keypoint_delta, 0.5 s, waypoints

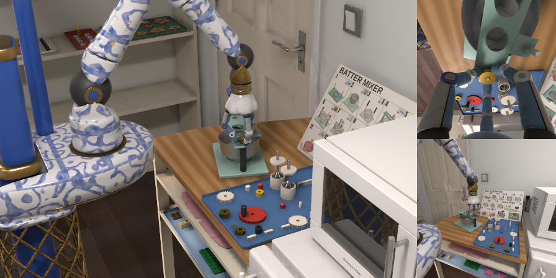R 66 831 1626, 0 100 -1, 98 -1 -19, 23, tips 0 -18 146, 20 6 146, -15 11 146. Base. Camera 1753, -2 45 89, 100 4 0

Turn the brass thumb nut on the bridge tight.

R501499501527501513474500485t500510495i480503493m509484493 B500500500
